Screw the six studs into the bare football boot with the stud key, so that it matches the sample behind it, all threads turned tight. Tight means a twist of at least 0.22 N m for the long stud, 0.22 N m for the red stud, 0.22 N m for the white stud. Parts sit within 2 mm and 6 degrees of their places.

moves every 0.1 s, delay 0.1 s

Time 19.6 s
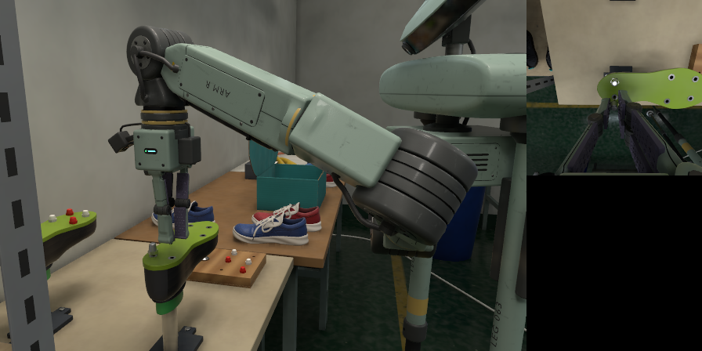C511 R465548391500600500525500597012e537522350

R500512500
R500510500
R501506500
R500505500
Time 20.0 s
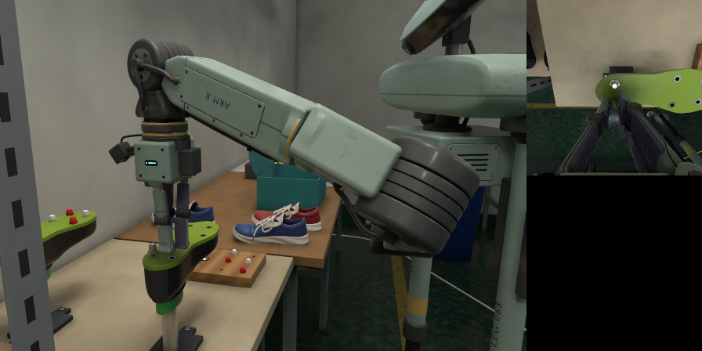C511 R465552391500600500525500597012e538524349

R500504500
R500503500500502500500
R500502500500518500500e502497501
R499502500500538500500e501499500
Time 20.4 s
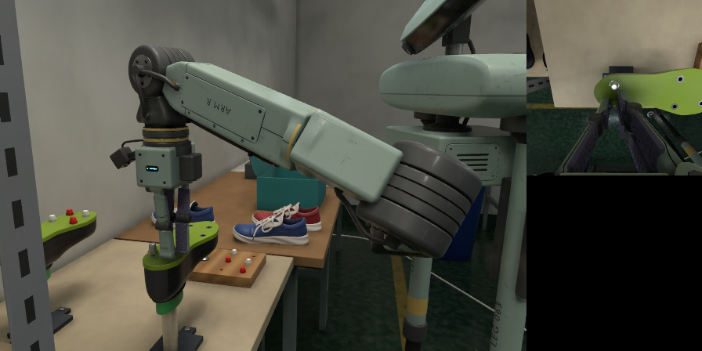C511 R465553391500600500526500597012e538525349

R499502500500550500500e501499500
R499502500500554500500e498504499
R499502500500555500500e500501500
R499502499500555500500e500500500
